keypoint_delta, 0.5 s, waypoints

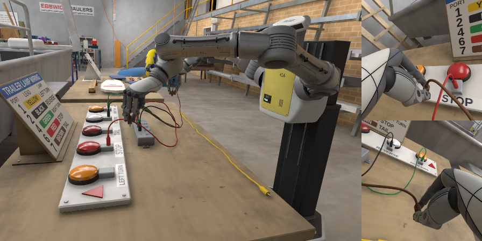R -37 242 1375, -5 99 -13, -100 -6 -6, 2, tips 16 37 134, 17 61 136, 7 48 68, -11 46 60. L -154 225 760, -22 98 -1, 60 15 78, 1, tips 16 -38 135, 21 -61 137, 7 -48 68, -11 -47 61. Base. Camera 370, 1 29 96, 100 -5 0

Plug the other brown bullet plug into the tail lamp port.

R520519457502475422511477425t503518494i503482493m500500500r500500500 L468526569440473546450477550t503477492i500522491r500500500
